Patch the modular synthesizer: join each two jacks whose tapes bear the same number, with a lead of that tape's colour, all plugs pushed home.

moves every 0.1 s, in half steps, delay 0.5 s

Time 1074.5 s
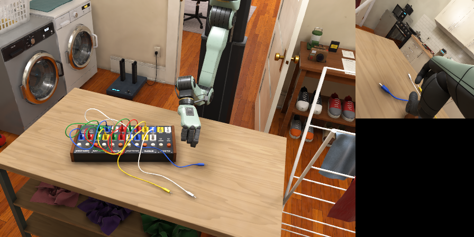C538 R526726498497596473515474405013t522534629i523579631m507552590r486549579e546730606

R499514503
hold
R500500500
hold
R509510501499498498500
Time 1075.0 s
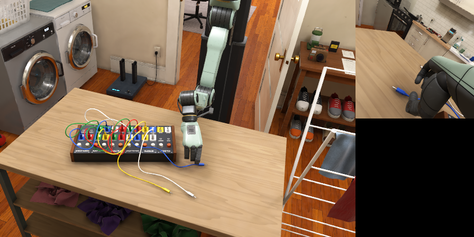C538 R532741494509599488503488401013t522534629i523579631m507552590r486549579e547728602

R522526500499494498500
R525534499
R521528498500498500500
R513522501
R505516502
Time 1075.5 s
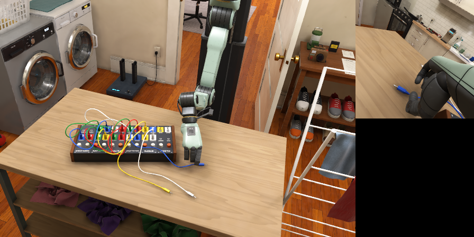C538 R532742494509599487503487401013t522534629i523579631m507552590r486549579e547728603

R503512501
R500508500
R500506500
hold
hold
